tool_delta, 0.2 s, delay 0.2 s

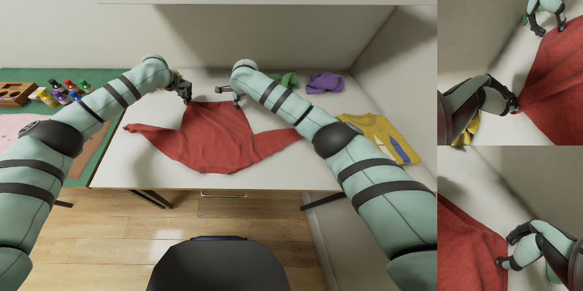R 76 428 490, 0 100 0, 14 0 99, 37, tips 13 14 104, 18 64 105, 4 64 105. L -130 418 489, 0 100 0, -43 0 -90, 0, tips 13 -31 105, 18 -43 106, 3 -40 105. Base. Head 0 41. Camera 1223, 0 85 53, 100 0 0

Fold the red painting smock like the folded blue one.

R501500503500500500492t500504500i500496500m500495500 L500500500500500500500t506457471i496529482m501513491 B500500500 E500500
